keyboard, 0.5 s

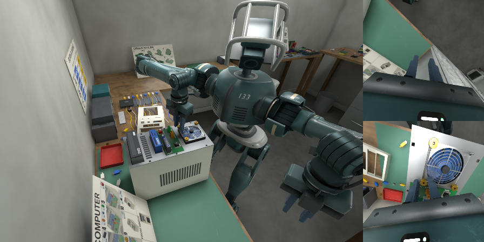R 0 485 607, 0 100 0, 73 -1 -68, 23. L 286 433 213, 0 100 0, 78 0 -63, 27. Base. Camera 759, 1 60 80, 100 -2 0

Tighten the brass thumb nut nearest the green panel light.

R> e22 x12
